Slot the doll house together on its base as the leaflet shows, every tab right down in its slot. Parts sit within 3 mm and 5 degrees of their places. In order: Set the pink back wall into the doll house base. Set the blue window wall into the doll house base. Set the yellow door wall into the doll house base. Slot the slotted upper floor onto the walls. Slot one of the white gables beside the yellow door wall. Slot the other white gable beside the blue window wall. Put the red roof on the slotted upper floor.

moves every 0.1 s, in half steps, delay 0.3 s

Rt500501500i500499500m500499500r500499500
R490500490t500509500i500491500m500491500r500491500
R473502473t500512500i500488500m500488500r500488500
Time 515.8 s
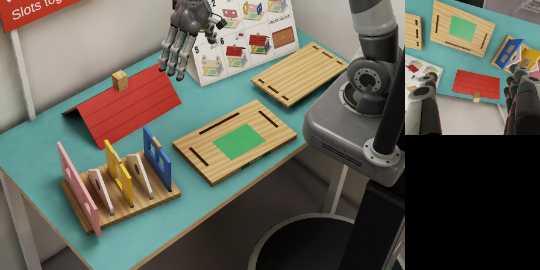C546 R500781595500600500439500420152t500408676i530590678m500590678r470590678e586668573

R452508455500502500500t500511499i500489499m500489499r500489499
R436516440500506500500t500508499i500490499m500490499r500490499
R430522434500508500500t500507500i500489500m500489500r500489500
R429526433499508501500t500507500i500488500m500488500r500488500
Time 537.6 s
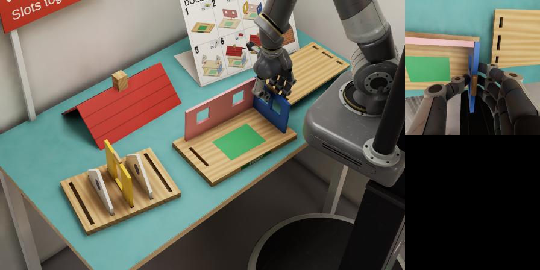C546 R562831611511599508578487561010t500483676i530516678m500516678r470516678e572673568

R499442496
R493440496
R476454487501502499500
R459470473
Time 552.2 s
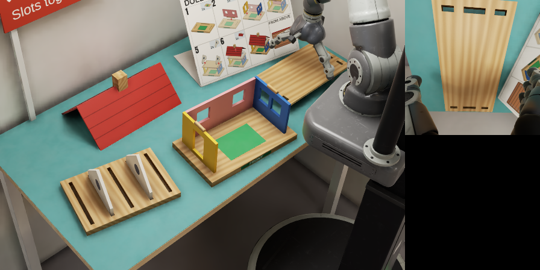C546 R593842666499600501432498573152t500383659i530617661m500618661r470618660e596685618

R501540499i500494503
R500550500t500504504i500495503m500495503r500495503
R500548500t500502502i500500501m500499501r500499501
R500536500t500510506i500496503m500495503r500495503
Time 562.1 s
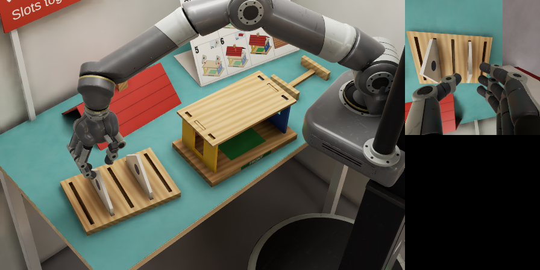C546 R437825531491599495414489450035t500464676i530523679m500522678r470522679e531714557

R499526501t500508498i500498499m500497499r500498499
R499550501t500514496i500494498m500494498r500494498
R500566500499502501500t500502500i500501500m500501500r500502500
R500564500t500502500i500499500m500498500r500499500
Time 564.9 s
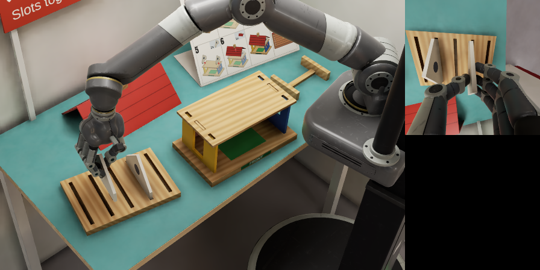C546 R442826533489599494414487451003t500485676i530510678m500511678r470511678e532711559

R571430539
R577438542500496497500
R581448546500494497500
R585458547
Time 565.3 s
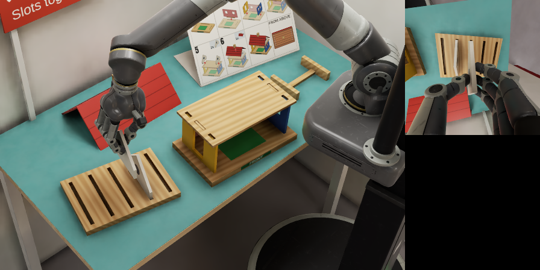C546 R456810541488599494415486449003t500485676i530510678m500511678r470511678e545693564

R588468550499494499500
R591476550499492499500
R591482550500492497500
R591484550500494497500
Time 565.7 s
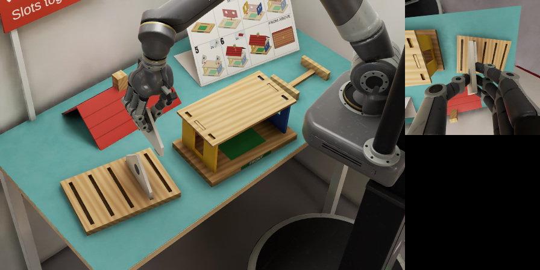C546 R474799551488599493417486447003t500485676i530510678m500511678r470511678e562679569

R587486546500494497500
R580490545500494497500
R562506533
R545522522499498499500
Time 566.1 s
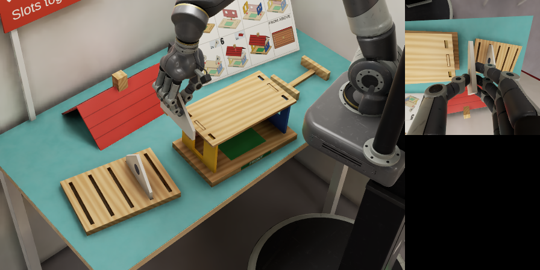C546 R493795563488599492420486442003t500485676i530510678m500511678r470511678e580670571

R527528513
R514526506501498499500
R507520501
R501512499
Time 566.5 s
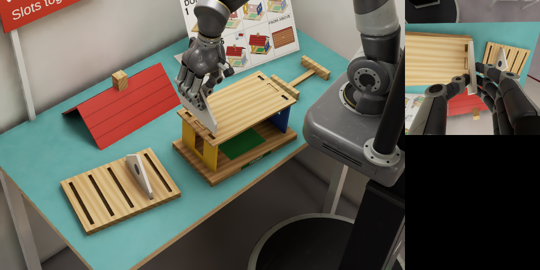C546 R506798569488599491421486440003t500485676i530510678m500511678r470511678e590666570

hold
hold
hold
R500502500500502500500
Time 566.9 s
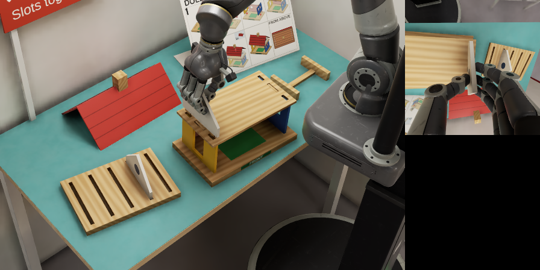C546 R507802569489599492422486439003t500485676i530510678m500511678r470511678e588667571

R500504500
R500508500
R500508500
R500510500
R500510500
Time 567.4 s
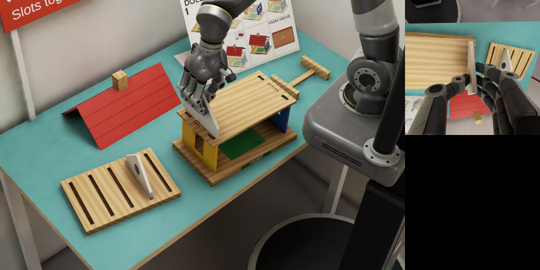C546 R507802569489599492421487440003t500485676i530510678m500511678r470511678e588667571

R500512500
R500512500
R500508500
hold
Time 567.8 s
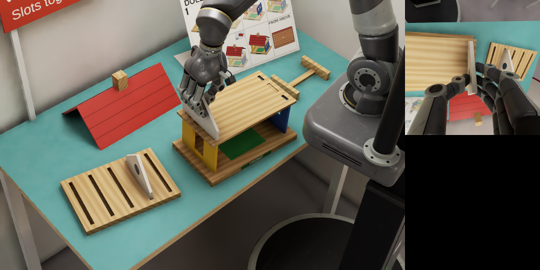C546 R507805569489599492421487440003t500485675i530510678m500511678r470511678e586668572

hold
Rt500513494i500493497m500492497r500493497
R500500500t500499500i500499500m500499500r500499500
Rt500499500i500501500m500501500r500502500
Rt500498500i500503500m500503500r500503500
Rt500498500i500504500m500504500r500504500
hold
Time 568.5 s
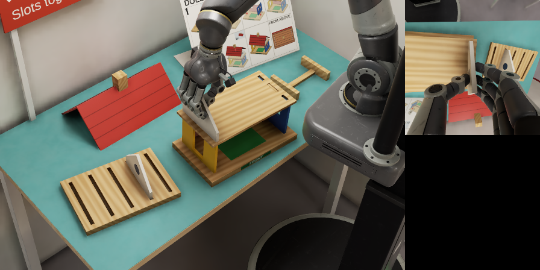C546 R507806569489599492421486440004t500483676i530511678m500511678r470511678e585668573

R500494500t500497500i500504500m500504500r500504500
R500472500t500495500i500507500m500507500r500506500
R500446500t500496500r500506500
R500422500
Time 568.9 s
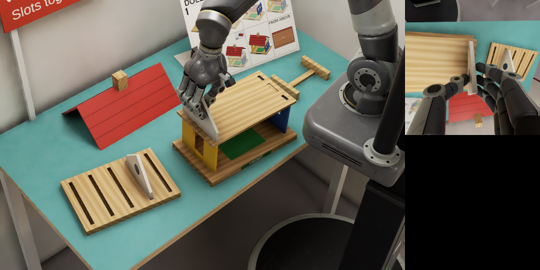C546 R507806569489599492421487440010t500481676i530514678m500514678r470515678e585668573

R499414501
R490434501i500501500
R476462502
R453498496499502499500
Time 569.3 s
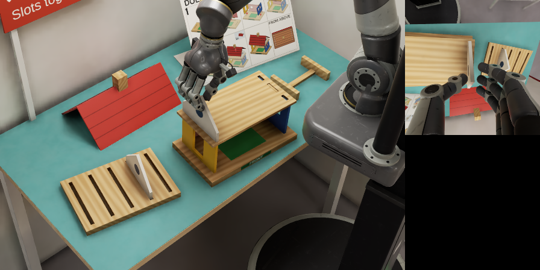C546 R507795569489599492421486440021t500477676i530520678m500521678r470521678e592666569

R436524488500504497500
R423542472501506499500
R418550458501506499500
R419558454500508500500
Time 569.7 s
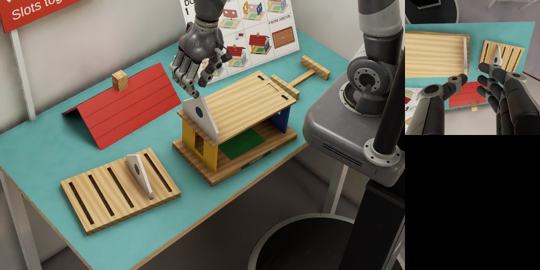C546 R501786569489599492421486441021t500477676i530521678m500521678r470521678e592665568

R422564454501508501500
R429570452501506501500
R435572450500506503500
R440578452500506503500
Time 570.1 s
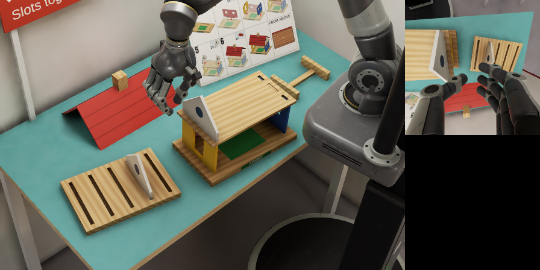C546 R484797561491599493417489445022t500477676i530521678m500521678r470522678e572674573

R447578457500506503500
R462568468
R476552482
R490526493
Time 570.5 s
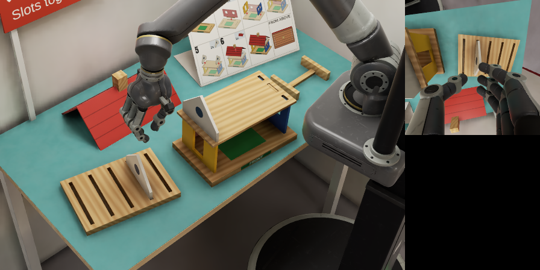C546 R470813550491599494415489449022t500477676i530521678m500521678r470522678e554686570

R497506500
R501500501
hold
R499504501
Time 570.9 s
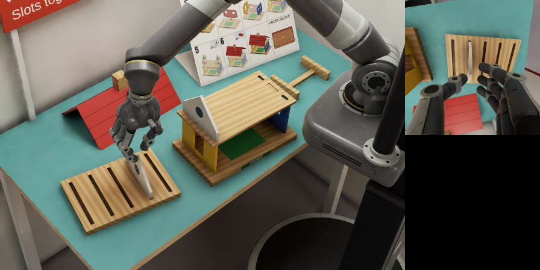C546 R464825546491599494414489450022t500477676i530521678m500521678r470522678e545694568

R500524503
R500550503501500501500
R500564500
R500564500t500504500i500496500m500496500r500496500
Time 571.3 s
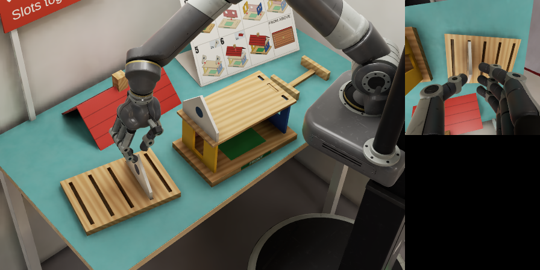C546 R464825546490599494414488450022t500477676i530521678m500521678r470522678e545694568

R500548500t500505500i500495500m500495500r500495500
R500530500t500505500i500495500m500495500r500495500
R501514501t500505500i500495500m500495500r500495500
Rt500505500i500495500m500495500r500495500
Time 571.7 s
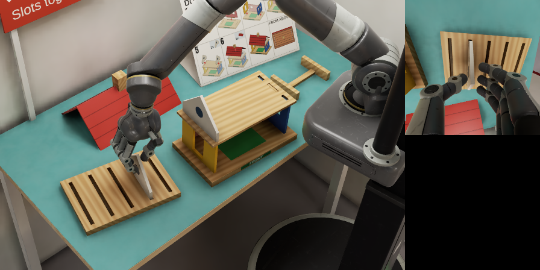C546 R463838546490599495414489450021t500477676i530521678m500521678r470521678e540700567

Rt500505500i500495500m500495500r500495500
Rt500505500i500495500m500495500r500495500
Rt500500499i500499500m500499500r500494500
R500498500t500510496i500495498m500495498r500495498
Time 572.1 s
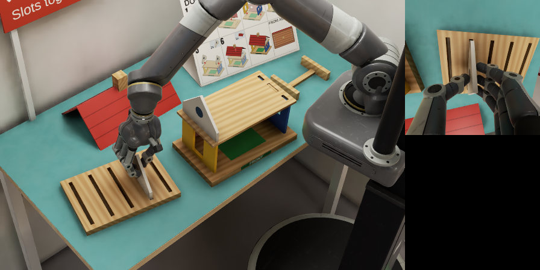C546 R463842546490599495414488450009t500483676i530515678m500515678r470515678e538703567

R500490500t500520490i500490495m500490495r500491495
R500480500t500528486i500486494m500486494r500488494
R500470500m500487494r500488494
R500466500r500487494
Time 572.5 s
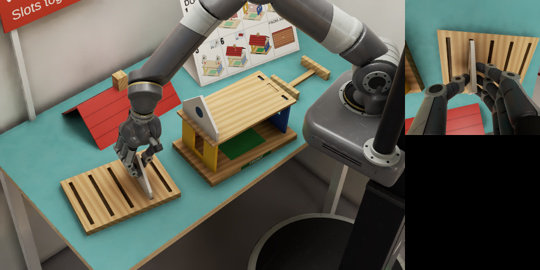C546 R463842546490599495414488450006t500483676i530513679m500512679r470511679e538702567

R500466500
R501468499t500525487i500486494
R501482499
R500494500
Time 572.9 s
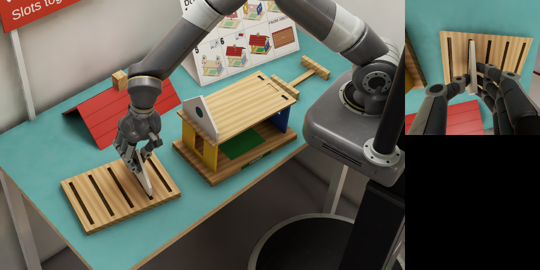C546 R463836546489599495414488450003t500486676i530512678m500512678r470512678e540699567

hold
hold
R514476503
R528452508
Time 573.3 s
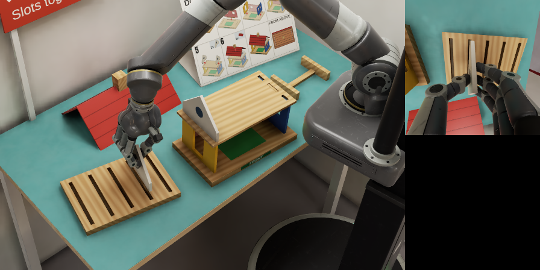C546 R464832546489599495414488450003t500486676i530512678m500512678r470511678e542697567

R543430514
R550418518
R554410519
R557408519
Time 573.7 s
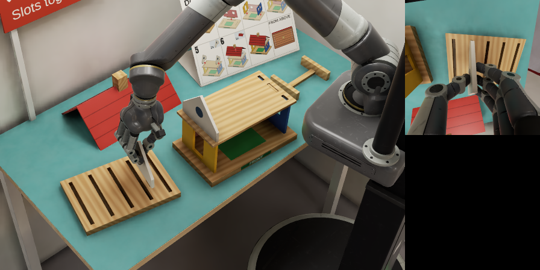C546 R466827547489599495414488450003t500486676i530512678m500512678r470511678e546693568

R557408519
R555410518500498497500
R555412521
R558412524
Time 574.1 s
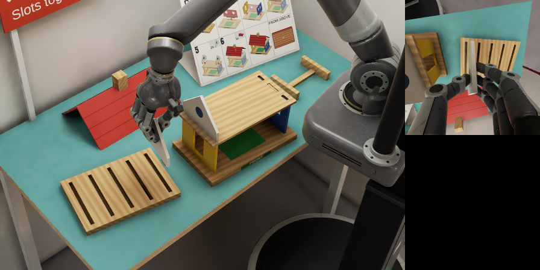C546 R478808551488599495414487450003t500486676i530512678m500512678r470511678e563679569

R561414526499498499500
R565418528
R571426533500498497500
R574436539500496497500
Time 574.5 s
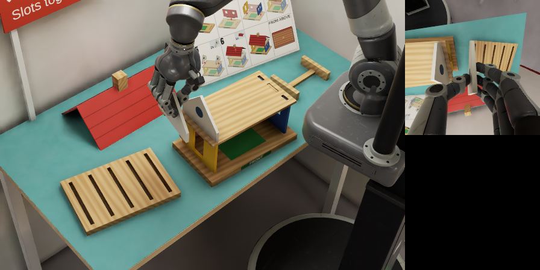C546 R490788556489599495415488449003t500486676i530512678m500512678r470511678e582669568

R578452549500496497500
R582472559500496497500
R585494564500496497500
R583512567500496497500
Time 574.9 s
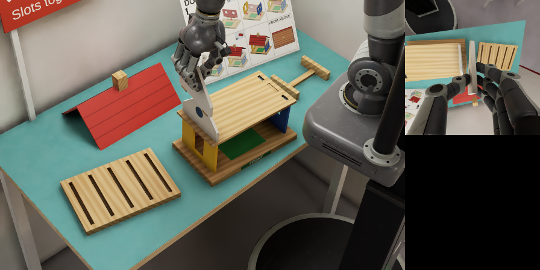C546 R505772563488599494416487447003t500486676i530512678m500512678r470511678e603663561

R578526569500494497500
R575536569
R574540567501496499500
R573542566501496499500
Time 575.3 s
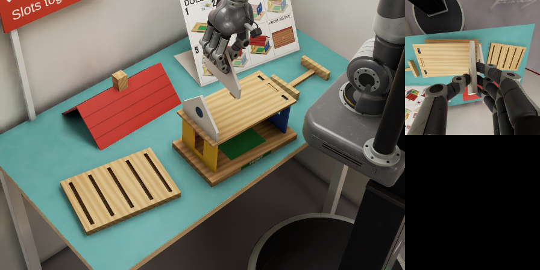C546 R523770577489599494418487444003t500486676i530512678m500512678r470511678e618662555

R571546565501496499500
R570548566501496499500
R571550565
R568552562501498499500
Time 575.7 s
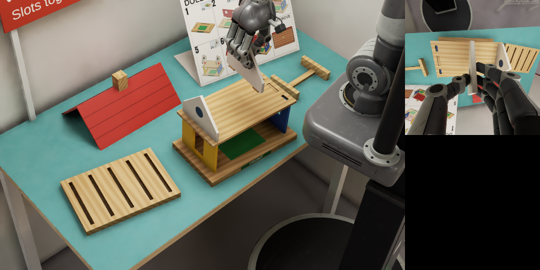C546 R539778592489599493420487441003t500486675i530512678m500512678r470511678e622662553

R560556553501498499500
R550558541501498499500
R533550524
R517534511
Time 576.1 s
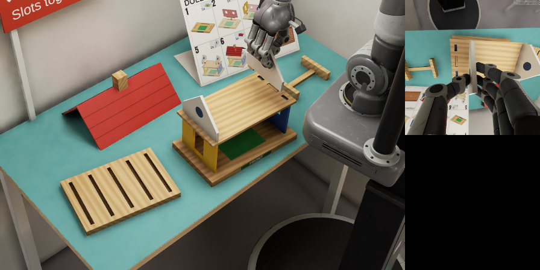C546 R555790606489599493422487439003t500486675i530512678m500512678r470511678e619662557

R506520503
R500512500
hold
hold
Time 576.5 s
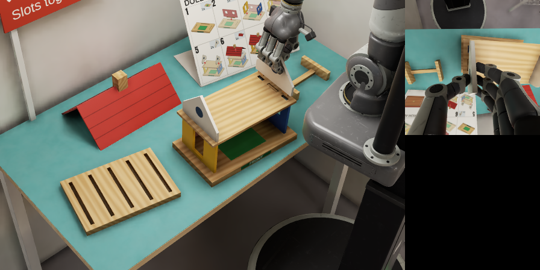C546 R562800612490599493422487439003t500486675i530512678m500512678r470511678e614662563

hold
R500502500
R500504500501500499500
R500506500
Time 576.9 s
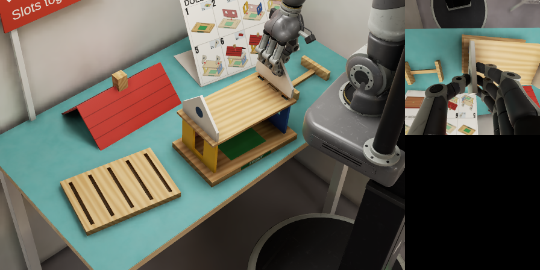C546 R562802612490599493422488439003t500486675i530512678m500512678r470511678e613662564

R500508500
R500510500
R500510500
R500512500
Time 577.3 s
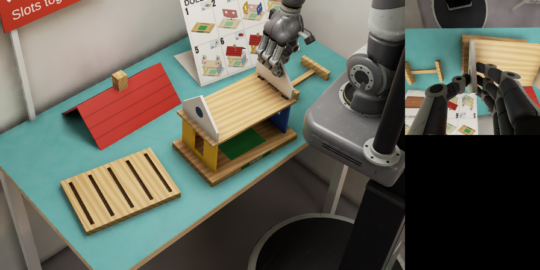C546 R562803612491599494422489438003t500486675i530512678m500512678r470511678e612662565

R501514499
hold
hold
Rt500519491i500489496m500490496r500490496
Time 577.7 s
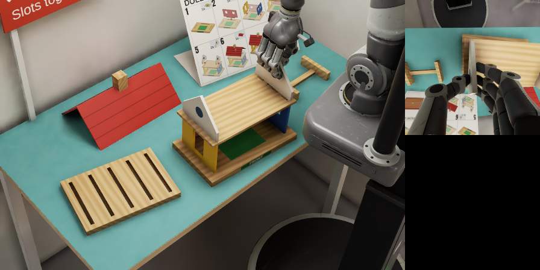C546 R562805612491599494422489438003t500486675i530512678m500512678r470511678e610662566

R500500500t500507498i500496499m500497499r500497499
R500498500t500499500i500501500m500501500r500501500
Rt500498500i500502500m500502500r500502500
R500500500t500497500i500503500m500503500r500503500
hold
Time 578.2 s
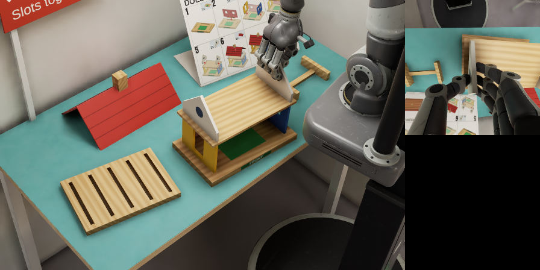C546 R562806612491599494422489439004t500485676i530512678m500512678r470512678e610662567

Rt500498500i500502500m500502500r500502500
R500496500t500497500i500503500m500503500r500503500
R500480500t500495500i500506500m500506500r500506500
R500460500
R500440500
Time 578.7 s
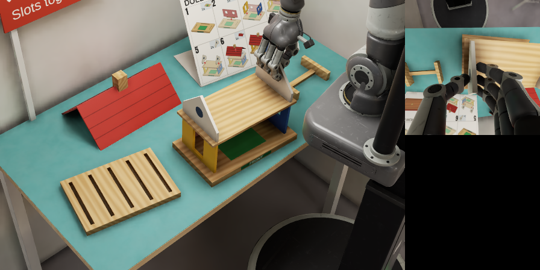C546 R562806612491599494422489439010t500482676i530516678m500515678r470515678e610662567

R500432500t500498500
R500440500
R500458500
R499478501
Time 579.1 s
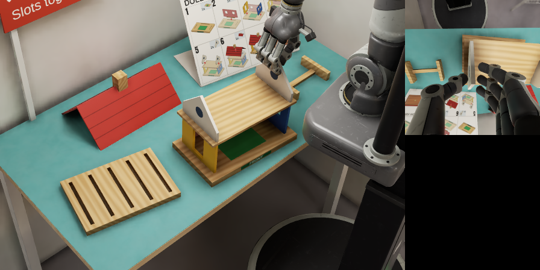C546 R562798612490599494422489439020t500478676i530521678m500521678r470521678e616662561

hold
hold
hold
Rt500499500i500501500m500501500r500501500
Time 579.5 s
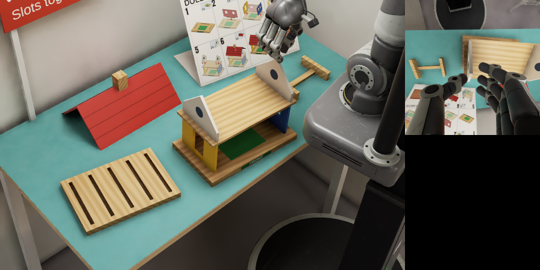C546 R562788612490599494422489439022t500477676i530521678m500521678r470521678e621662555

Rt500490503i500515504m500510503r500515504
Rt500470507i500543505m500532506r500547505
Rt500444503i500573496m500554503r500578494
Rt500443499i500578483m500556498r500585478
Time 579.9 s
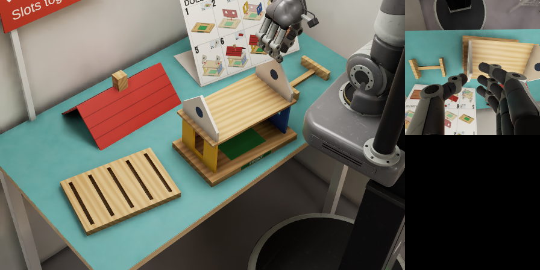C546 R562788612491599494422489439022t500476676i530522679m500522678r470522678e621662555

Rt500454494i500556480m500542494r500561474
Rt500475494
Rt500488495i500516489m500508497r500512490
Ri500512490r500505496
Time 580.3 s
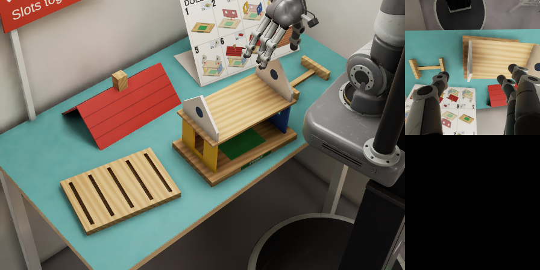C546 R562788612491599494422489439128t500425682i530598675m500577682r470605672e621662556

R497498503t500501498m500496499r500505495
R480492514t500510499m500489500
R461488526500504500500t500511500m500489500r500502498
R435492532500516500500t500511500m500489500
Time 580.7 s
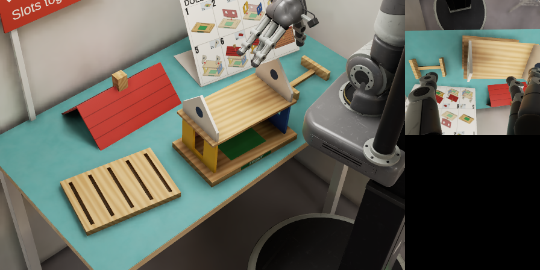C546 R562788612491599494422489439152t500409676i530621660m500590678r470623659e621662556

R415496532500526500500t500509500i500501500m500489500
R407502526500530500500t500507500m500489500
R405508519500534500500t500506499m500489499
R407512512500536500500t500506499m500489499
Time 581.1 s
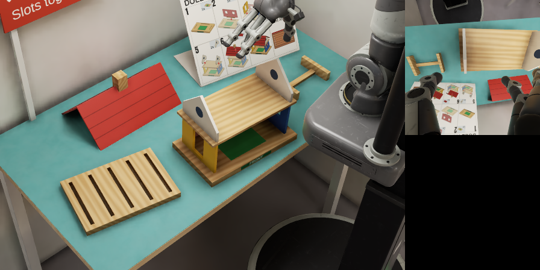C546 R552786618490599495417489445132t500420676i530624657m500576679r470625657e616662561

R407516509503536500500t500507500m500489500
R407518509503536500500t500508500m500487500
R405518508500534500500t500509500m500487500
R405520508500534500500t500509500m500488500
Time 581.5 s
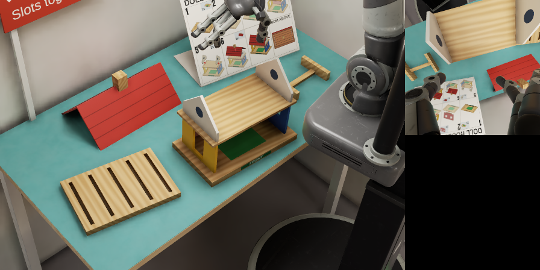C546 R531788622491600497405490469111t500428676i530625657m500563678r470625657e602664571

R407522506501536499500t500509500m500488500
R405522505501536499500t500509500m500488500
R404524506500534500500t500509500m500489500
R405524505500534500500t500510500m500495500
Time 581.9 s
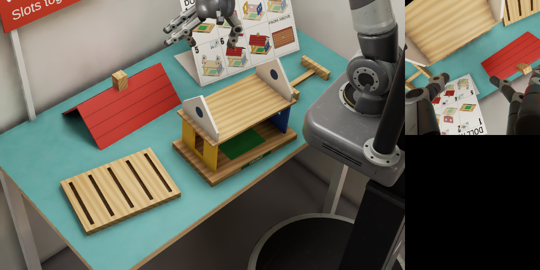C546 R510792623492600499400492495088t500437676i530625657m500548678r470625657e587669578

R405524505500536500500t500510500m500496500
R407526504501536501500t500511500e422552499
R408528505503534500500t500512500
R408526505500534500500t500507500
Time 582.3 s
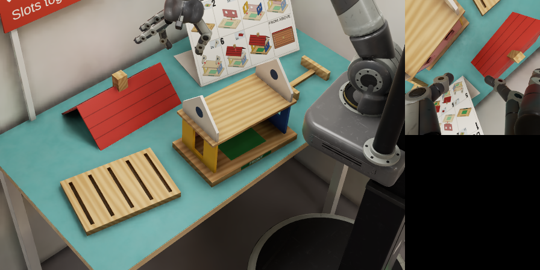C546 R489798624495600501403495522068t500447676i530625657m500538678r470625657e570677583

R408526505500536500500t500506499i500498501m500489498r500497502
R410528506500536500500t500503500i500499500m500499500r500500501
R412532503501534501500t500507499m500492499r500499501
R415538503500532503500t500504500i500502498m500505501r500502499
